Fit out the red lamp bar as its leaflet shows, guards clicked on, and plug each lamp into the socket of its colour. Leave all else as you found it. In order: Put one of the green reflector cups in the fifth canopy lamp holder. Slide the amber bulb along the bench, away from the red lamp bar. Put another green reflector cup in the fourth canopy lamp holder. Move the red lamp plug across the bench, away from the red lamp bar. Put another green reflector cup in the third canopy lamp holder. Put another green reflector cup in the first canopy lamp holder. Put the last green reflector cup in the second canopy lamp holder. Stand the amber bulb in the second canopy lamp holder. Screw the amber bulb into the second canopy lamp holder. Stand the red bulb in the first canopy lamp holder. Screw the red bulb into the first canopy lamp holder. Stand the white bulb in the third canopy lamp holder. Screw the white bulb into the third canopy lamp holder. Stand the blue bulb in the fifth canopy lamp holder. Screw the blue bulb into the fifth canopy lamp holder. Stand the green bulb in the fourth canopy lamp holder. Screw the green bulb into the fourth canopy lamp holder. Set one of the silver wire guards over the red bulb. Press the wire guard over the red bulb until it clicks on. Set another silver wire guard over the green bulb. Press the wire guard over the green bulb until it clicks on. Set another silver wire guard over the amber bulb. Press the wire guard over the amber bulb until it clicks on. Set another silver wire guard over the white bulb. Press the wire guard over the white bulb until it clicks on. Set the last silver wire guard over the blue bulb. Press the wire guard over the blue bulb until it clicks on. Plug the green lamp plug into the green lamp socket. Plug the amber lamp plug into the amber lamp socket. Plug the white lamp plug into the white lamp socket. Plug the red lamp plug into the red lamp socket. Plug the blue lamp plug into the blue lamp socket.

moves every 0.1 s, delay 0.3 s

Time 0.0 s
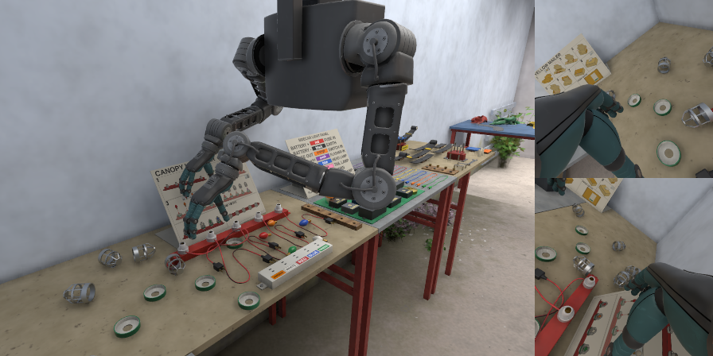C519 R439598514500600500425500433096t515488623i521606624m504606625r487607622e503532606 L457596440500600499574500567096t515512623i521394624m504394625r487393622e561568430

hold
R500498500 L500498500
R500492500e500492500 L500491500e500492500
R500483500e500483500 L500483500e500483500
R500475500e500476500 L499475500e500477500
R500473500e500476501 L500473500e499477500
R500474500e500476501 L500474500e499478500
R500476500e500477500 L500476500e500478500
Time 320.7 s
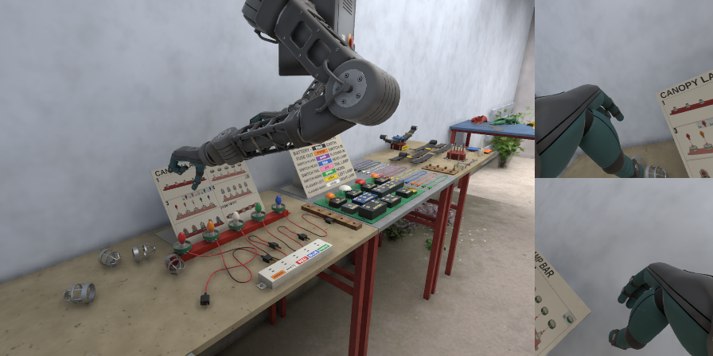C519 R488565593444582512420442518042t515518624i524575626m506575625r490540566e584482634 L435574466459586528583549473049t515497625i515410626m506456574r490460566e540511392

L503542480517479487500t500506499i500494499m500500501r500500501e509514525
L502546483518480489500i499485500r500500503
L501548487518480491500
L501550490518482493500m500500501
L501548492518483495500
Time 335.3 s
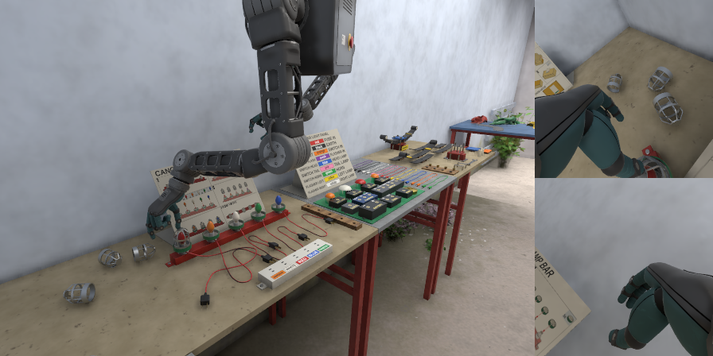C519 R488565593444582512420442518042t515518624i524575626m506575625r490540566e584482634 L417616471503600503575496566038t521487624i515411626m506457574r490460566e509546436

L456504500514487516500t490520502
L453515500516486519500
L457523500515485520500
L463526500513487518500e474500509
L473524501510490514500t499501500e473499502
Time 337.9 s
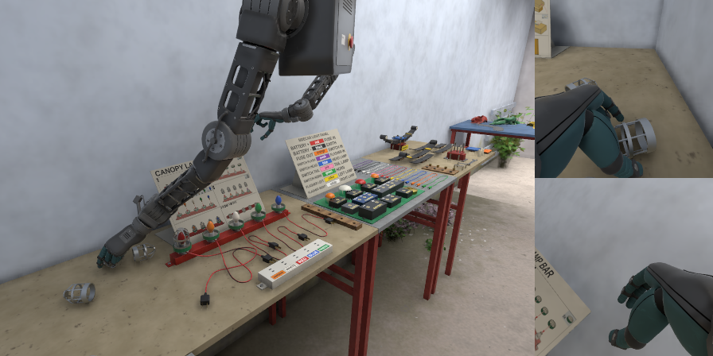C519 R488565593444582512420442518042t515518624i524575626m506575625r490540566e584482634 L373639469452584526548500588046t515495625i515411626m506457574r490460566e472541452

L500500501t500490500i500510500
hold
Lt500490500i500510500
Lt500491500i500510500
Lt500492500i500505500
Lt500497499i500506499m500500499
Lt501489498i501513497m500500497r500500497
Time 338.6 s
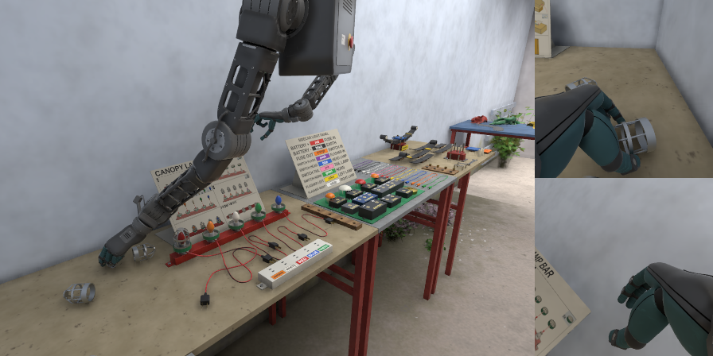C519 R488565593444582512420442518042t515518624i524575626m506575625r490540566e584482634 L373639470452584526548500588032t515485625i515421626m506457574r490460566e472541452

Lt502483496i502521495
Lt502481496i502518496m500500497r500500497
L500499501t502477496i502520496m500500497r500500497
L500496501m500500497
L500492500m500500497r500500497
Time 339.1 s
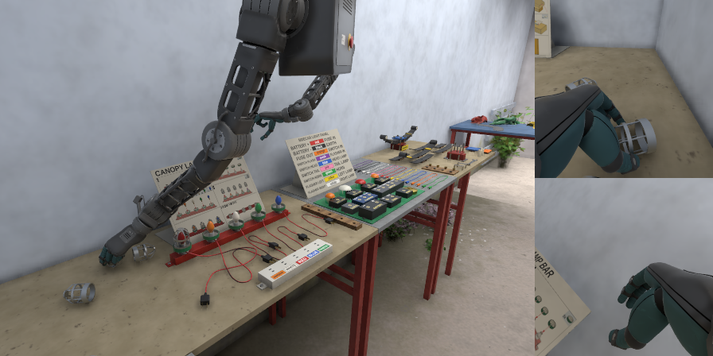C519 R488565593444582512420442518042t515518624i524575626m506575625r490540566e584482634 L373639470452584526548500588029t515485624i515425625m506456572r490460563e472541452

L501487500m500500497r500500497
L502480501499502498500
L505472503498506497500t501479496m500500497r500499497
L509465505496511495500e526506474
L514461508494517492500
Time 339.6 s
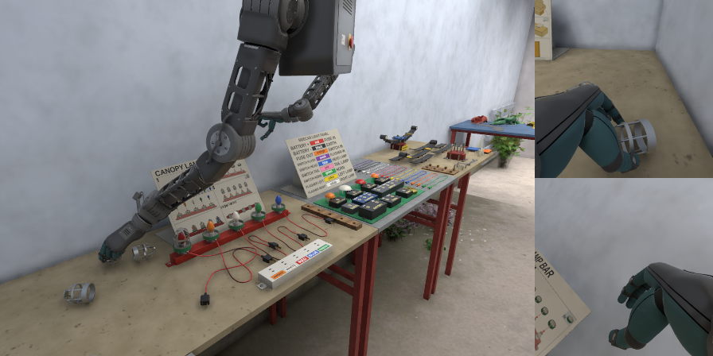C519 R488565593444582512420442518042t515518624i524575626m506575625r490540566e584482634 L373635470452584526548500588029t515484624i514424625m506456567r490460559e475543450

L518457512491523490500m500499498r500499499
L522453515488528488500
L526454517486531488500
L529458520485532489500e510498479
L533467522484532491500e520503499
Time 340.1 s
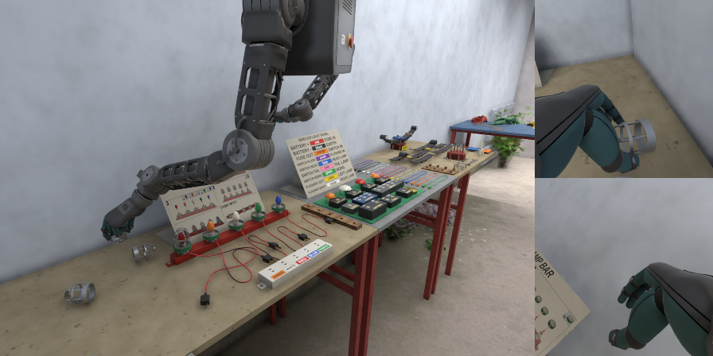C519 R488565593444582512420442518042t515518624i524575626m506575625r490540566e584482634 L380616473471592527569501572029t515484624i514424625m506456564r490458556e487545438

L538476525483531493500e523504506
L542485526482531495500e517501499
L546493527482531497500e511499491
L549498529482531499500e508498488
L551500530482531501500
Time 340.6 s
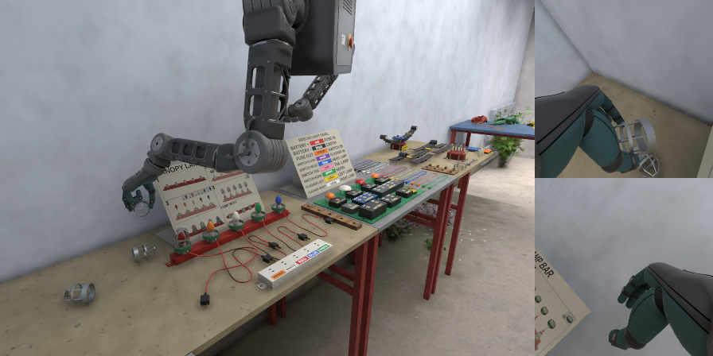C519 R488565593444582512420442518042t515518624i524575626m506575625r490540566e584482634 L397599483497600509597500526029t515484624i514424625m506455563r490458556e495545430

L552501529482531503500
L553502529482531504500
L553502529483530506500
L553501529484530508500
L554501527485530510500
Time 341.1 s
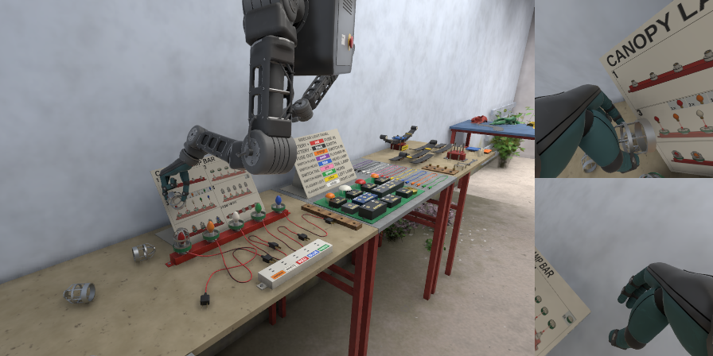C519 R488565593444582512420442518042t515518624i524575626m506575625r490540566e584482634 L422598497493597478596501472029t515484624i514424625m506455563r490458556e499544425

L554502527486531511500
L554502527488531513500
L553502526489530514500
L554503524491529515500
L553506524493528515500
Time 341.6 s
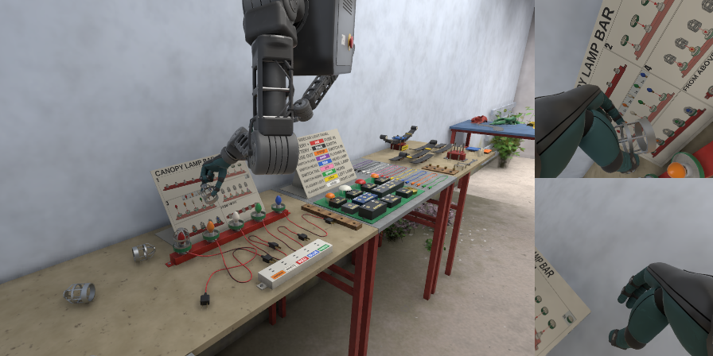C519 R488565593444582512420442518042t515518624i524575626m506575625r490540566e584482634 L447598511461585464568500427029t515484624i514424625m506455563r490458556e501543422

L553510524495527514500
L551514524496524513500
L547517522498520511500
L541518520499515509500
L531515515499511506500t500479496i503521496r500499499
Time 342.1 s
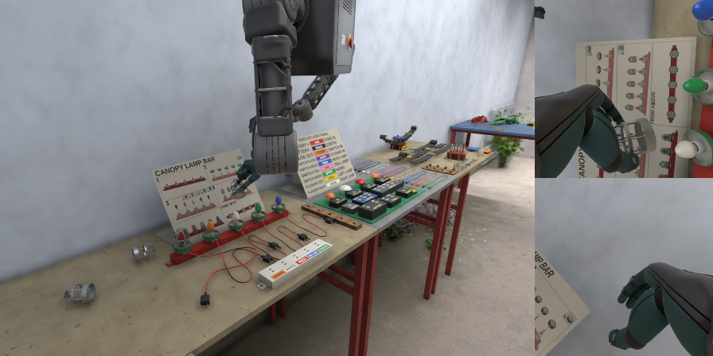C519 R488565593444582512420442518042t515518624i524575626m506575625r490540566e584482634 L472601525427566481526500403029t515484624i514424625m506455563r490458556e503543423

L521510511500507504500
L511506505500504502500
L504503502
hold
hold
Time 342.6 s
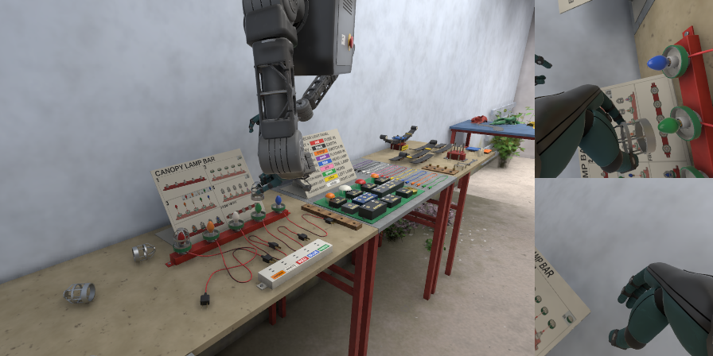C519 R488565593444582512420442518042t515518624i524575626m506575625r490540566e584482634 L488607534417555496504500400029t514484624i515424625m506455563r490457555e507545429

hold
hold
L500500499
Lt503479496
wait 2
L499509500501500499500
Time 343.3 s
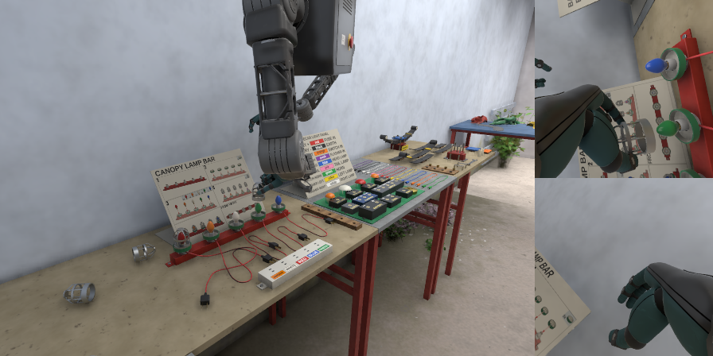C519 R488565593444582512420442518042t515518624i524575626m506575625r490540566e584482634 L489608534417555497504500400029t513484624i515424625m506455563r490457555e507545430

L497518501
L496526501502500498500
L496527501502500496500
L496519500502500491500
L495508500501499487500
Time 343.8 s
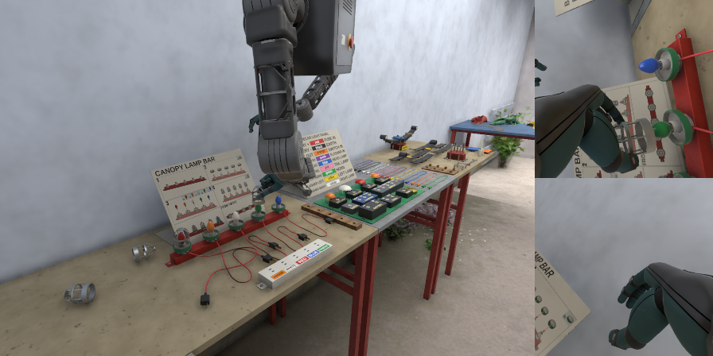C519 R488565593444582512420442518042t515518624i524575626m506575625r490540566e584482634 L488612534417556497504501400029t514484624i515424625m506455563r490457555e506545431

L496505501500500486500
L497509501500500488500
L497512500
L497511499500500499500
L500509500500500506500
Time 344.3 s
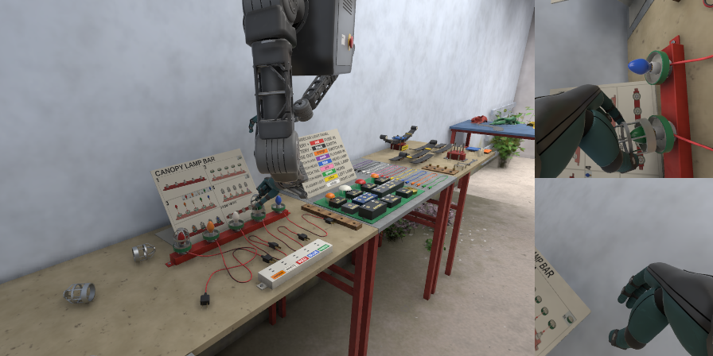C519 R488565593444582512420442518042t515518624i524575626m506575625r490540566e584482634 L486620534428570498504502400029t514484624i515424625m506455563r490457555e505545431

L502507501500500511500
L505506501500500513500
L506505499500500512500
L504503499500500508500
hold
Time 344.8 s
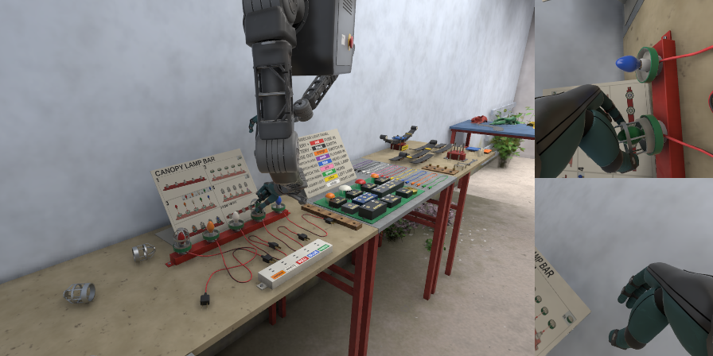C519 R488565593444582512420442518042t515518624i524575626m506575625r490540566e584482634 L486625534424565498505503400029t514484624i515424625m506455563r490457555e505546434

Lt503479496
hold
L499501500
hold
hold
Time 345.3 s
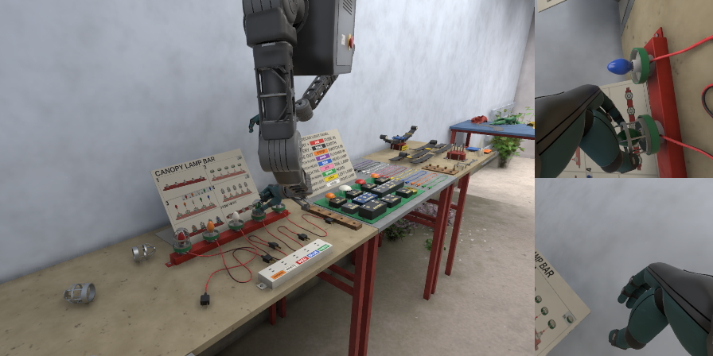C519 R488565593444582512420442518042t515518624i524575626m506575625r490540566e584482634 L487625534418558498504503400029t515484624i515424625m506455563r490457555e507546438

Lt502489499i501511499
Lt501500500i500500501
Lt500502500i500498500
Lt500504500i500496500
Lt500510500i500490499m500501503r500501503
Lt500511500i500489500m500500506r500501505
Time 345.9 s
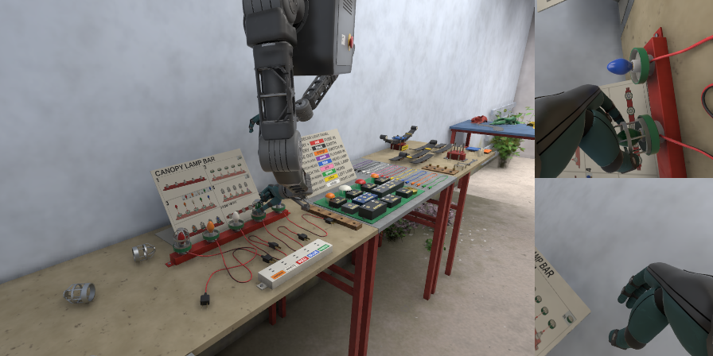C519 R488565593444582512420442518042t515518624i524575626m506575625r490540566e584482634 L487625534418558498504503400030t515485624i515423626m506455563r490457555e507546438

Lt500507500i500492500m500502507r500501506
Lt500502500i500497500m500500506r500501505
Lm500500505r500501505
Lm500500503r500501504
L500498500500499497500m500500503r500501503
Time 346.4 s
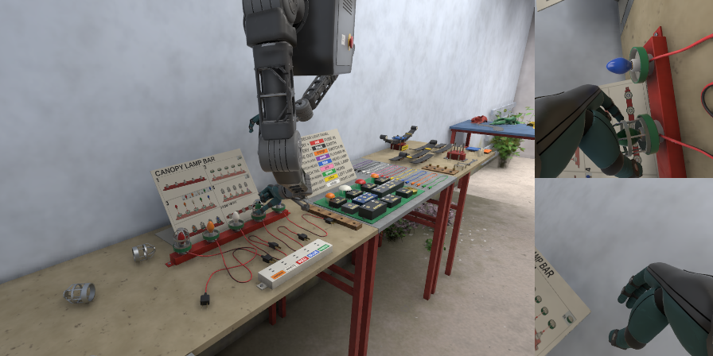C519 R488565593444582512420442518042t515518624i524575626m506575625r490540566e584482634 L487626534418558498504503400047t514496624i515412626m506456568r490458560e506546438

L499494500500497493500m500500503e498499494
L498488501501494487500e499498489
L497482502502491480500m500500501e501497485
L497479502503488474500m500500499e504497483
L495477501504486471500m500500499e503497485
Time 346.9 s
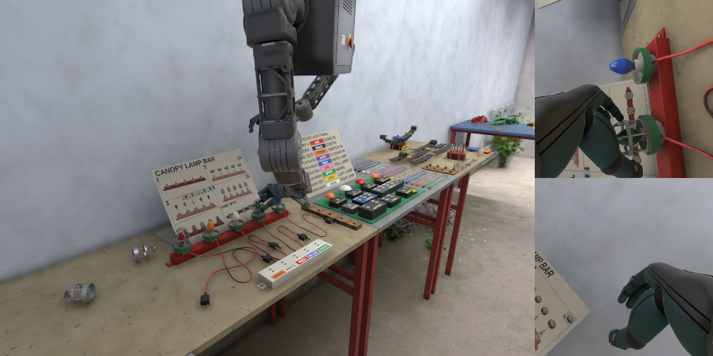C519 R488565593444582512420442518042t515518624i524575626m506575625r490540566e584482634 L487625534421561497506503400046t515495625i515411626m506457574r490460565e506546436

L493478503506483471500
L490482505507480473500
L488489508508477477500
L484494510509474480500
L483497511509474483500
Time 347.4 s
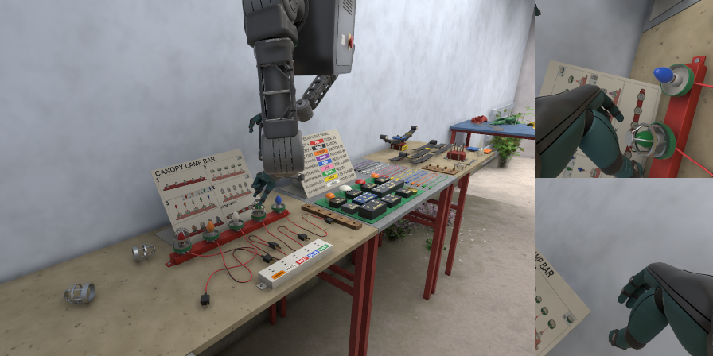C519 R488565593444582512420442518042t515518624i524575626m506575625r490540566e584482634 L486616535455589489528502404047t515495625i515411626m506457574r490460566e507545430

L484498510509475485500
L487499507508479489500
L491499505507485492500
L494500503504491496500
hold
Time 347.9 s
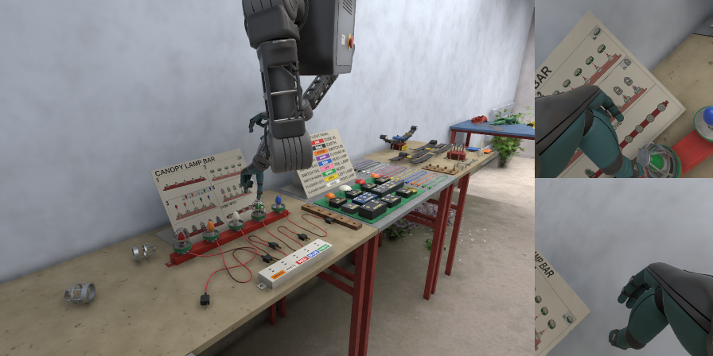C519 R488565593444582512420442518042t515518624i524575626m506575625r490540566e584482634 L480613539492599494566500425047t515495625i515411626m506457574r490460566e512545435

L500500500
hold
hold
L500502501
L500505502
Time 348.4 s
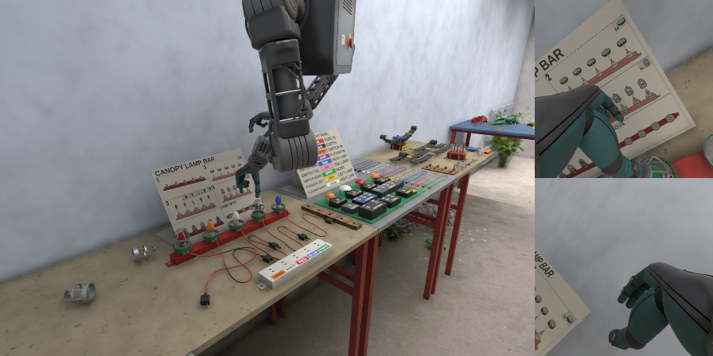C519 R488565593444582512420442518042t515518624i524575626m506575625r490540566e584482634 L478613541500600500577500436047t515495625i515411626m506457574r490460566e514545437

L500508503
L500510503
L499510502
L499511501
L499514500t502496501
